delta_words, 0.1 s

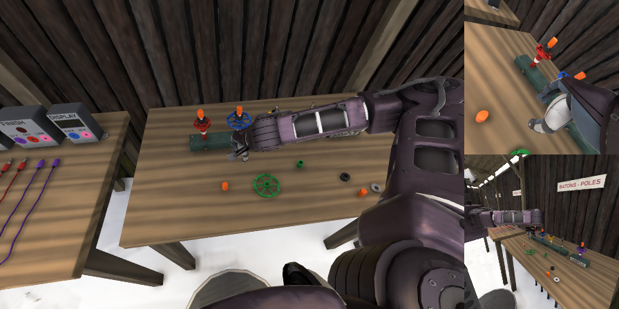R 24 457 358, 0 100 0, -39 0 92, 39, tips 12 14 104, 20 65 105, 6 66 105, -9 34 55, -18 33 50. Base. Camera 561, 0 79 62, 100 0 0

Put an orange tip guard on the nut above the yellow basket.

R left 25 down 23 near 32 ccw 4t500500500i501500500m500500500r500500500l500500500 B500500500
